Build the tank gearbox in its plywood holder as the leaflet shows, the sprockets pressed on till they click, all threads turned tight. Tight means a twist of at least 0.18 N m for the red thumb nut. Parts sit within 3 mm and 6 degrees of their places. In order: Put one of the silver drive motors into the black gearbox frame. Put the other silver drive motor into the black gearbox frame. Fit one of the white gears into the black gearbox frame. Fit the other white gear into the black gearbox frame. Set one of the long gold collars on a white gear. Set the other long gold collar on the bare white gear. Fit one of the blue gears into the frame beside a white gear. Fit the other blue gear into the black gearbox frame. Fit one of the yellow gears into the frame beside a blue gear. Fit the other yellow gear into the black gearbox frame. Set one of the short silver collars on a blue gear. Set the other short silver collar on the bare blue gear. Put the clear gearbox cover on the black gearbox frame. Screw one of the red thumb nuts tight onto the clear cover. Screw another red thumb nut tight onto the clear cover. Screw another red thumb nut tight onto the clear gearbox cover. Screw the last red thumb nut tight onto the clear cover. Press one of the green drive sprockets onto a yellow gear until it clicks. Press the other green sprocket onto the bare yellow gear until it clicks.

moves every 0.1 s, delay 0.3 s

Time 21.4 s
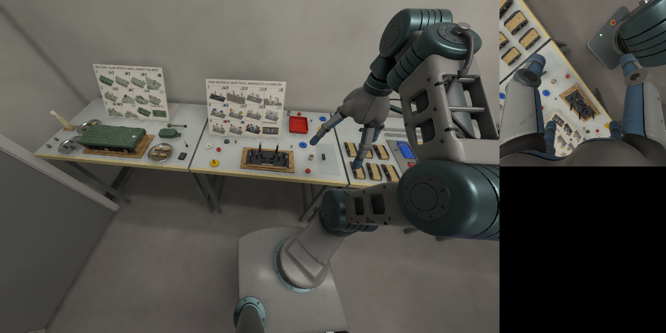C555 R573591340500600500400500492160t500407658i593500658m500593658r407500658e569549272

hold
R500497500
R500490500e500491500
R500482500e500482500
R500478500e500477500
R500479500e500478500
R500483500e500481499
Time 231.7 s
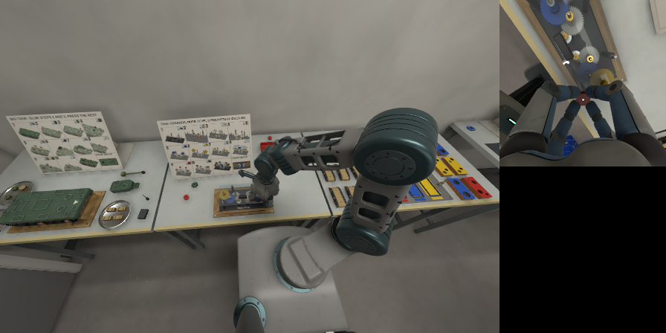C555 R515664324500600500598500517021t500481657i520500657m500521657r481500657e559550294

R501500500500467500500t500495500i505500500m500505500r495500500
R500500500500443500500
R500500500500438500500i501500500m500501500
R500500500500438500500t500498500i501500500r498500500
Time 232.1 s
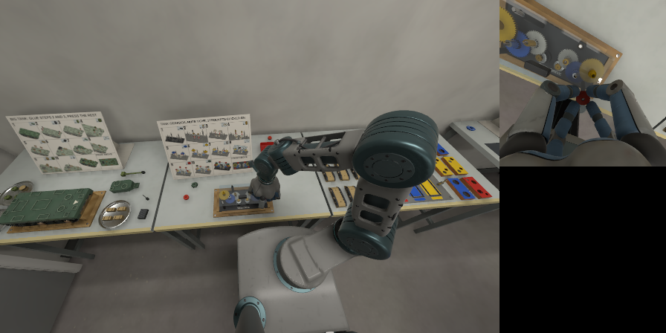C555 R515664325500600500600500496027t500478658i523500657m500524657r477500658e559550294

R500500500500438500500m500499500
R500500500500437500500
R500500500500437500500m500501500
R499500500500438500500
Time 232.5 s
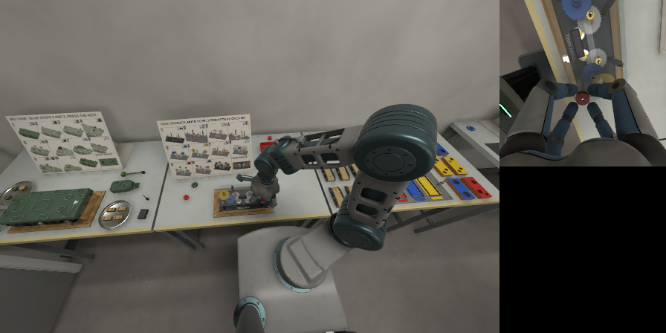C555 R515664325500600500565500576031t500475658i525500657m500525657r474500658e559549296

R500500500500438500500
R500500500500438500500e500500500
R500500500500438499500
R500500499500438499500
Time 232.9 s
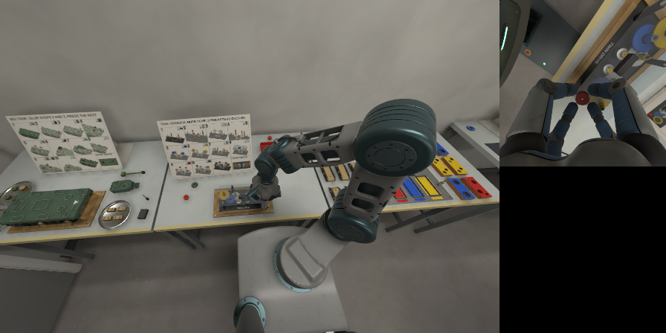C555 R515664324500600500492500600032t500474658i525500657m500526657r474500658e559548297

R500500500500438500500
R500500501500438500500
R500500500500438500500e500501498
R500500500500438500500
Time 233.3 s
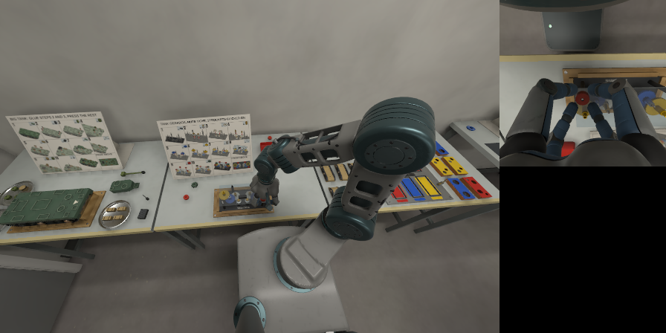C555 R515664324500600500411500547032t500474658i525500657m500526657r474500658e559548298

R501500499500438500500
R500500500500438500500e500500499
R499500500500438500500
R500499499501438500500
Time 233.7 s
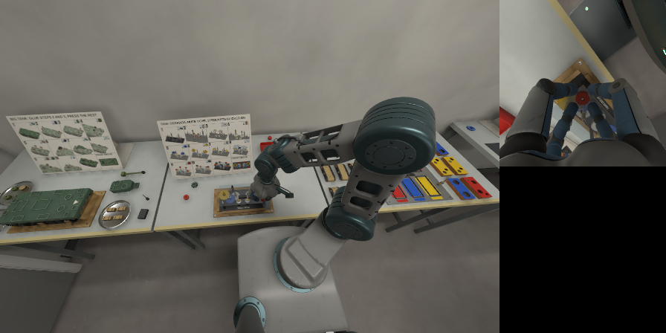C555 R515664325500600500404500470032t500474658i525500657m500526657r474500658e558548298

R500500501501438500500t500501500r502500500e500500499
R500500501500438500500t500504498i495500498m500495498r506500497
R501500499500438500500t500505500i496500500m500496500r505500500
R500500500500437500500r505500500
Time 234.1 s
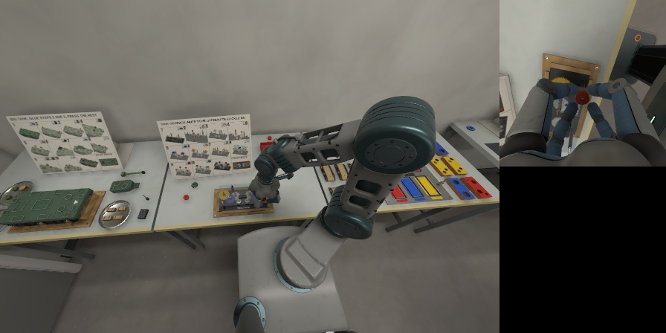C555 R515664324500600500474500403032t500475658i525500657m500526657r474500658e559548298

R499500501500446500500t500503501i498500501m500498501
R500500500500488500500t500505500i497500500m500496500r504500500
R500500500500533500500t500501500i501500500m500496500r499500500
R500500500500557500500t500502498i497500498m500497498r504500498e501503495
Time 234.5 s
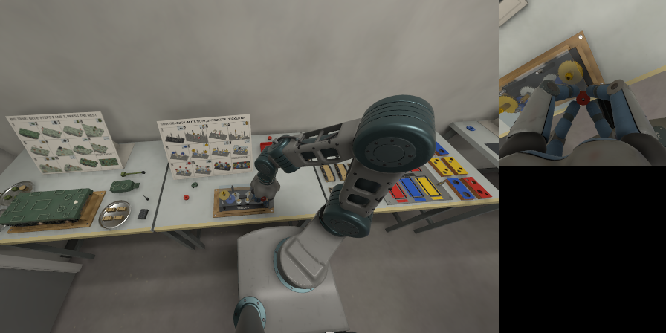C555 R515664324500600500556500417024t500479658i522500657m500522657r479500657e558547299

R500500500500562500500t500505497i492500496m500493496r508500496
R501500499500562500500t500508496i487500494m500489494r513500494
R500499500500562500500i489500495r512500495
R500499500500563500500r511500495
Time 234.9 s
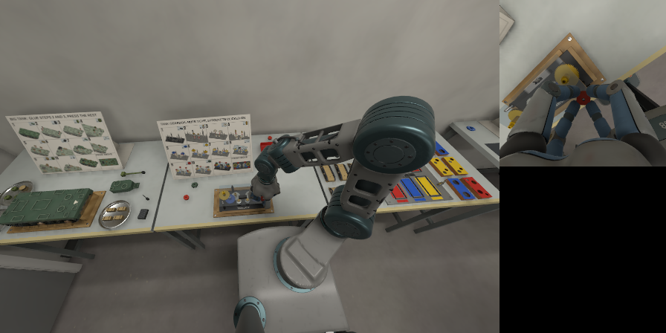C555 R515664325500600500496500400021t500481657i521500657m500521657r481500657e558548298

R500499500500563500500
R500499500500562500500
R499499500500562500500e500503494
R500499500500562500500
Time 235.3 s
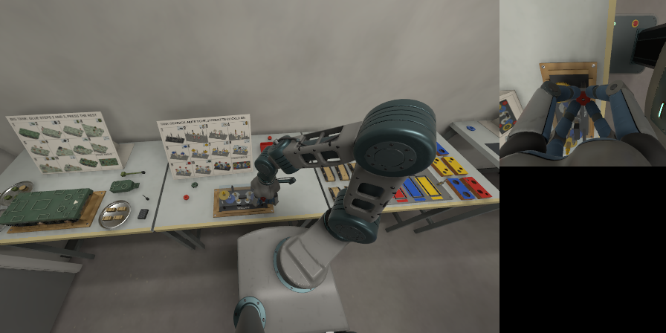C555 R515664324500600500419500441020t500482657i520500656m500520657r481500657e559548297

R500499500500562500500
R500499501500562500500
R500499500500562501500
R500499500500563501500
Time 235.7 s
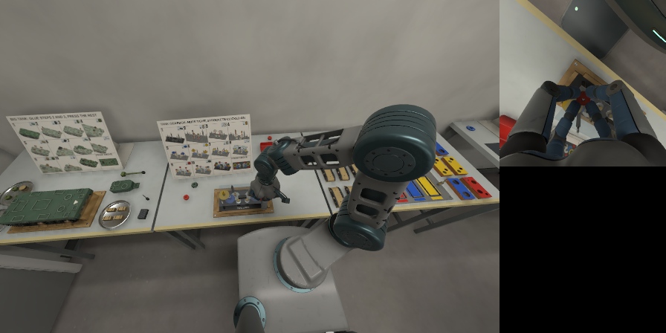C555 R515664325501600500403500526020t500482657i520500656m500520657r481500657e558549295

R500500500500563501500
R500500500500562500500e501499501
R500499500500562500500
R500499501500562500500
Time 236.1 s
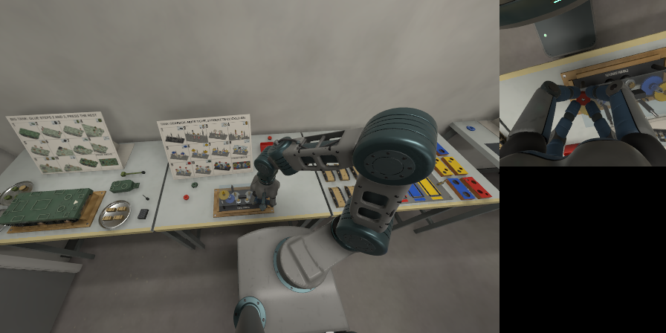C555 R515664324500600500461500592019t500482657i520500656m500520656r481500657e559550294

R500499500500562500500
R500500500500562501500e501499501
R500499501501563501500
R500499501501563500500
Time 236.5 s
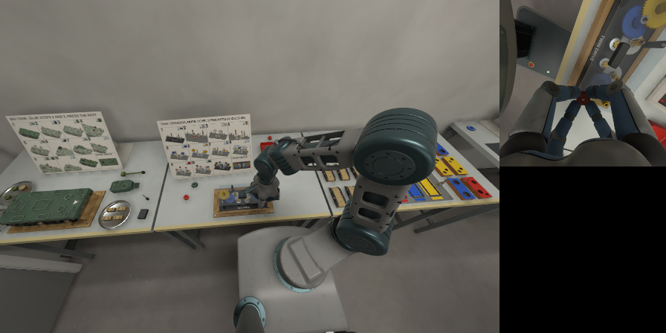C555 R515664324501600500547500588019t500482657i520500656m500520656r481500657e558550294

R500499500500562500500
R500500500500562500500
R500499500500558500500
R501499500500538500500
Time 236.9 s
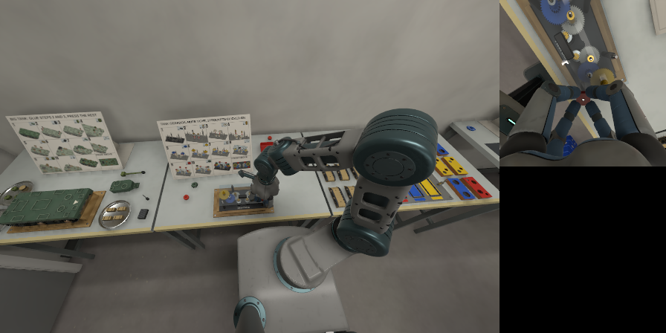C555 R515664324500600500598500518020t500482657i520500656m500520656r481500657e559550294

R500499500500515500500
hold
hold
hold
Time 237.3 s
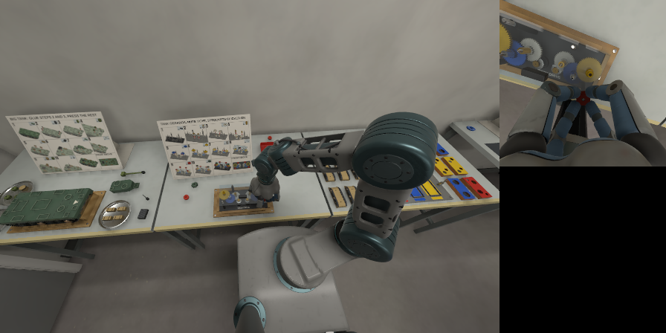C555 R515664324500600500593500464020t500482657i520500656m500520656r481500657e558551293

hold
R501499501
R501498501
hold
R501499500
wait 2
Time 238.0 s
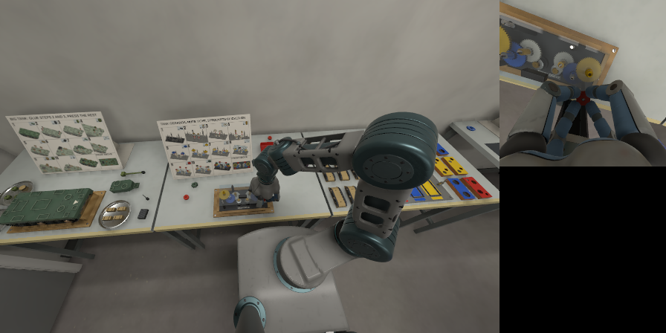C555 R515664325500600500593500464020t500481657i520500656m500520656r481500657e559551293

R501499500500499500500t500503499i495500498m500495498r506500497
R501499500500494500500t500501500i501500500m500501500r501500500
R501499500500475500500t500498500i502500500m500502500r498500500
R500500500500455500500t500497500i503500500m500503500r497500500
R500500500500444500500
R500500500500446500500t500504500i497500501m500497501r501500500
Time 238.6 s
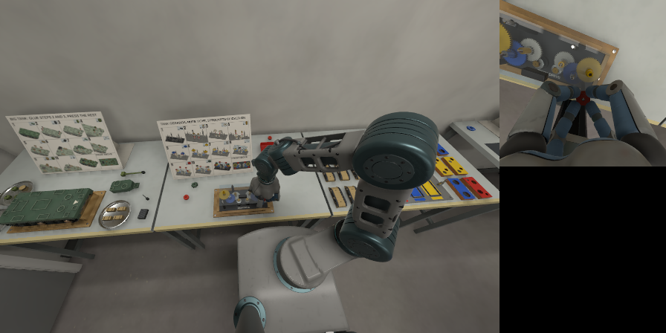C555 R515664325500600500596500472022t500481657i521500657m500521657r480500657e559550293

R500500500500465500500i497500501m500497501r501500500
R500500500500485500500t500502500m500496501r500500501
R501500500500497500500t500498500i495500500m500500499r499500500
R501500500500503500500i495500500m500500499
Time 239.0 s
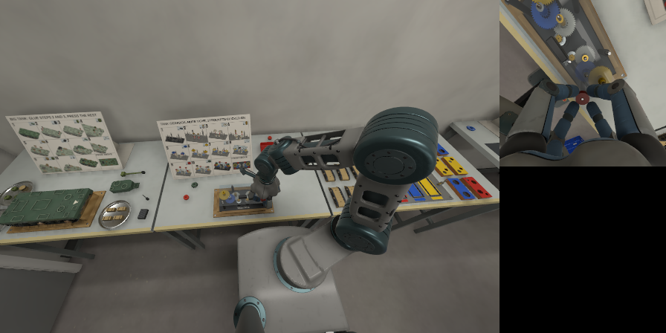C555 R515664325500600500590500543023t500480658i522500657m500522657r478500657e559549295

R500500500500512500500t500502499i499500499m500498499r502500499
R500500499500519500500t500507497i493500496m500490497r510500496
R501500499500523500500t500510496i489500493m500486494r514500494
R501500500500523500500t500510496i486500493m500485494r514500494
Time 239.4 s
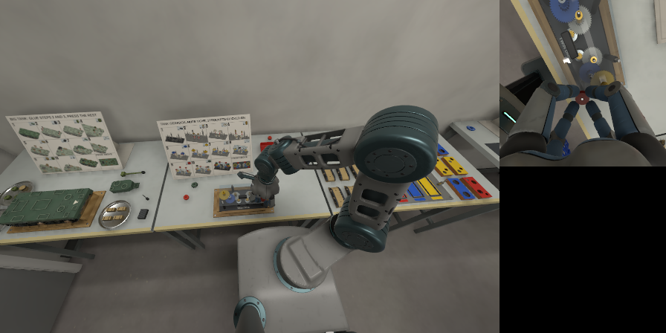C555 R515664325500600500589500546024t500478658i519500658m500521657r477500658e559549295

R500500500500515500500t500511495i484500492m500483492r516500493
Rt500512494i483500491m500481490r518500491
Rt500513494i481500490m500479489r520500490
Rt500514493m500479488r522500488
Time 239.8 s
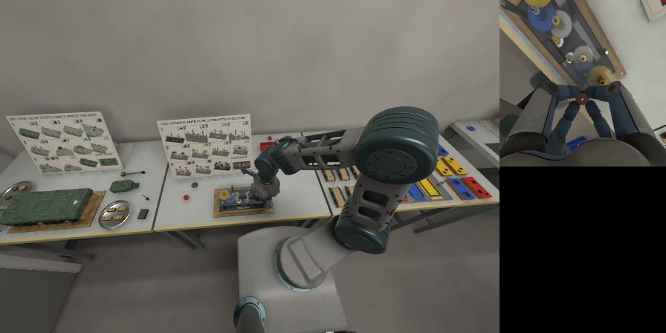C555 R515664325500600500598500520020t500480657i519500657m500520657r479500657e559550295

Rr522500489
R501500500500505500500
R501500500500513500500
R500500500500519500500
R500501499500521500500
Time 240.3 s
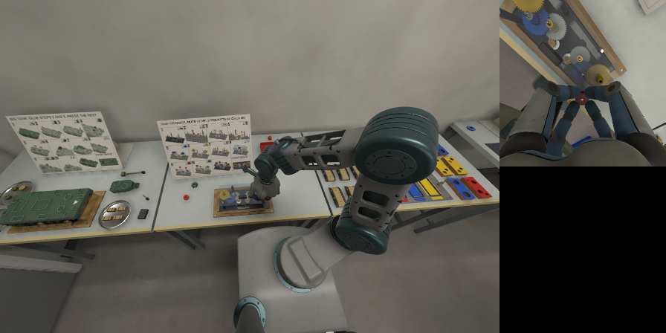C555 R515664325500600500599500515019t500481657i518500657m500519657r479500657e559550295

R500501499500517500500
hold
hold
hold
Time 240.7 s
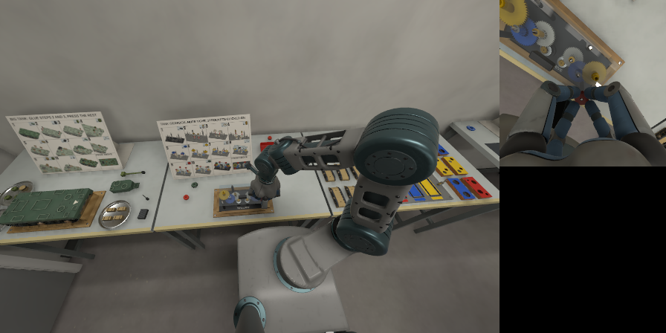C555 R515664325500600500600500493019t500481657i517500656m500519657r479500658e559550294

R500500500
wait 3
R500500500
hold
Ri484500491m500480489r521500488
hold
Rt500509496i488500494m500486493r515500492
R500501500500498500500t500502499i496500498m500496498r504500498
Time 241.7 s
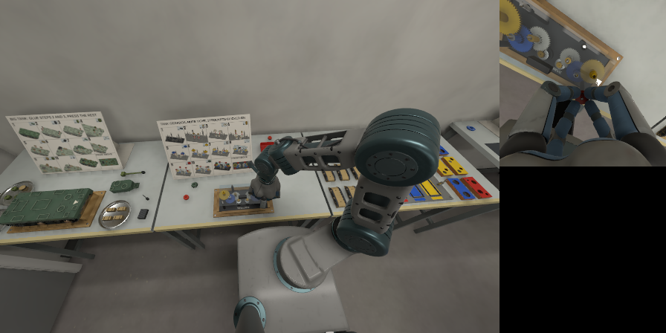C555 R515663325500600500599500486017t500482657i517500656m500518656r480500657e559550294

R500502500500492500500t500499500i501500500m500501500r498500500
R500502500500472500500t500497500i503500500m500503500r496500500
R500502500500453500500t500497500i503500500m500503500
R500501500500444500500r498500500
R500500500500447499500m500497500r505500500
R500500500500466500500r504500500
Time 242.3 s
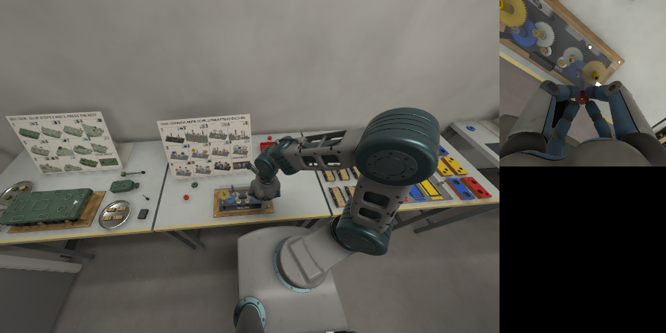C555 R515664325500600500600500503022t500479657i519500657m500521657r477500657e559550294

R500500500500486500500t500499500i501500500r505500500
R500500500500498500500m500501500r501500499
R499500500500506500500t500505498i493500497m500493497r508500496
R499500501500524500500t500510496i485500493m500486493r516500492
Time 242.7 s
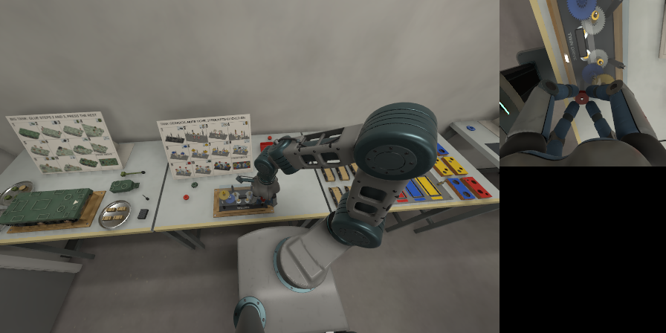C555 R515664324500600500574500567024t500477657i521500657m500520657r478500658e559549296

R499500501500541500500t500511495i483500492m500483492r517500491
R500499500500549500500t500508497i488500495m500487494r515500493
R500499500500546500500i489500495m500488494
R500500500500529500500t500509496i487500493m500486492r517500491
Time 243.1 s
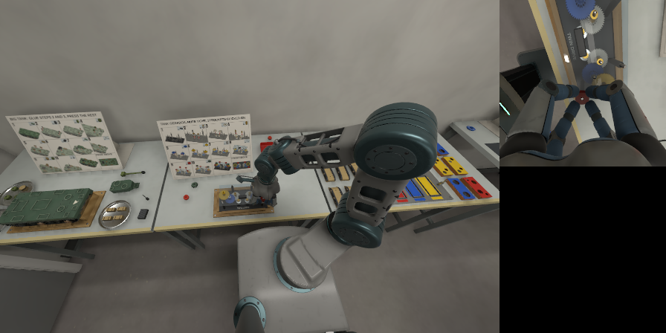C555 R515664325500600500587500550019t500479656i519500656m500518656r480500657e559549296

R500500500500512500500t500510495i484500492m500484491r519500490
Ri483500491m500483490
Rm500483491r520500490
Rt500510495
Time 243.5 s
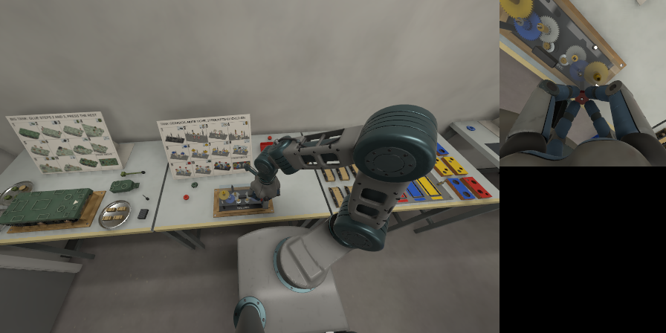C555 R515664324500600500600500501019t500480656i518500656m500518656r480500657e559549295

hold
hold
R499501501
Re499502497
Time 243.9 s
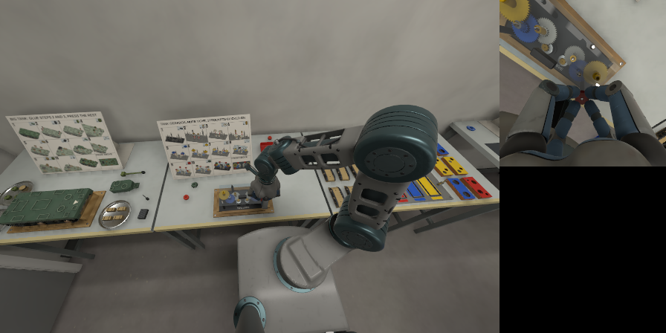C555 R515664324500600500600500500019t500480656i518500656m500518656r481500657e559549295

hold
hold
hold
R499500500500508500500
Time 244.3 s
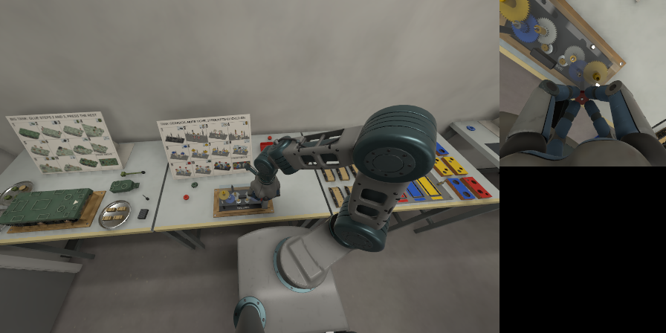C555 R515664324500600500600500500019t500480656i518500656m500518656r481500657e558550295

R499500500500515500500
R499501501500517500500
R499501501500516501500
R499500501500512501500
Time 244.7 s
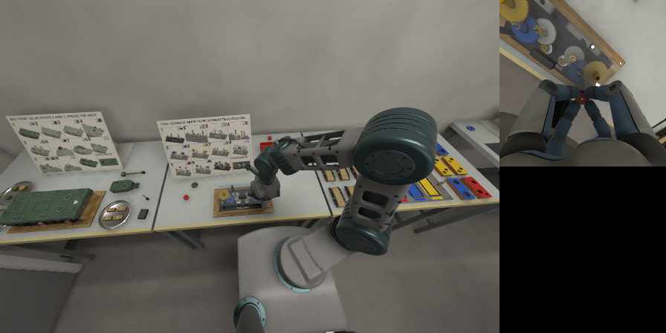C555 R515664324501600500600499494019t500480656i518500656m500518656r481500657e558550294

hold
R499501501
Rm499483491r520500489
Rm499483491
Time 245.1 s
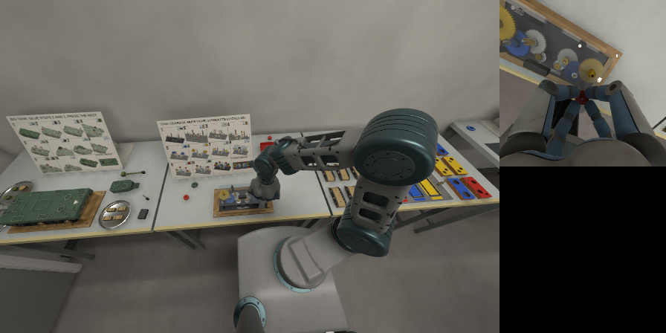C555 R515664324500600500597500477019t500480656i518500656m500518656r480500657e559550294

R500500500500500500500m499483491
Rm498483491
Rm498483491
Rm498483491
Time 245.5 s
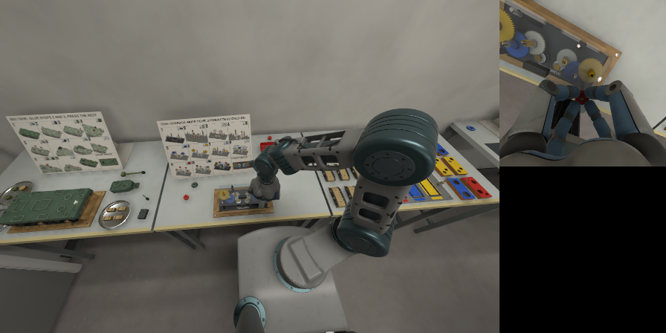C555 R515664324500600500597500477019t500480656i518500656m500518656r480500657e559550294

Rt500506497i490500495m499490495r512500494
Rt500501499i498500499m500498499r502500499
Rt500498500i502500500m500502500r498500500
Rt500497500i503500500m500503500r497500500
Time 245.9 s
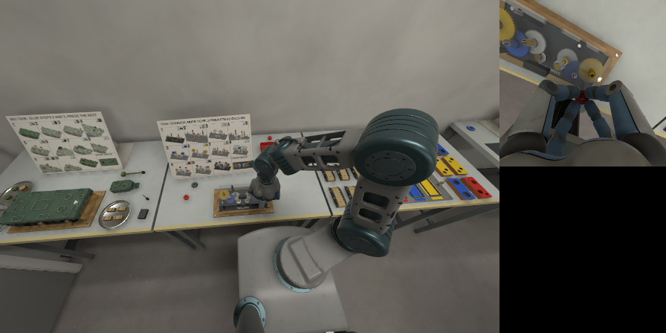C555 R515664324500600500597500478019t500480656i518500656m500518656r481500657e559550294

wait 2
R500497500t500501500i502500500m500502500r498500500
R500489501500501500500t500499501i503500501m500504501r498500500
R500482507501499500500t500498501i503500501r497500500
R503480521500491500500i503500501m500503501
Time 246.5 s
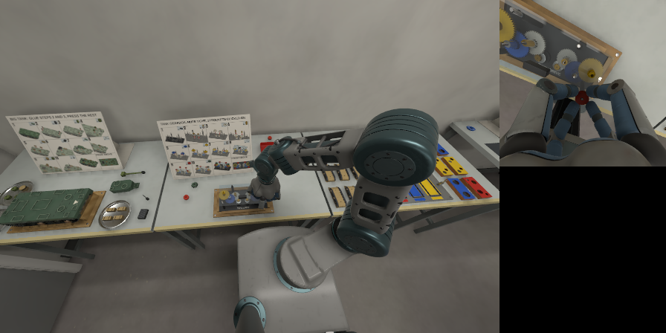C555 R515664324500600500597500477025t500477656i522500656m500521656r477500657e559550294

R505485537500481500500
R507496549500469499500
R508504555500462499500
R508507557500459500500
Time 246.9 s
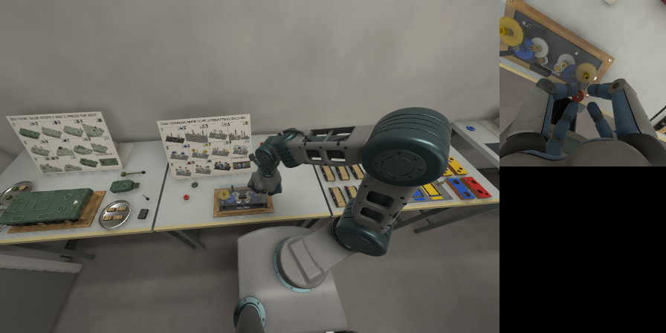C555 R516656333500600500599500490031t500475657i525500657m500525657r474500657e561549295

R509508557500458500500
R509508556501458500500
R508508556501458500500
R509508556501458500500e492520537
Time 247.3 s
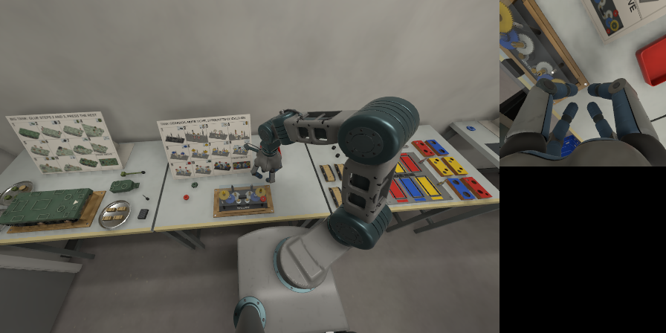C555 R519659356500600499589500545031t500475657i525500657m500525657r474500657e556553310

R509508557501458500500e494522536
R509508557501458500500
R508508557501458500500
R508509557501458500500
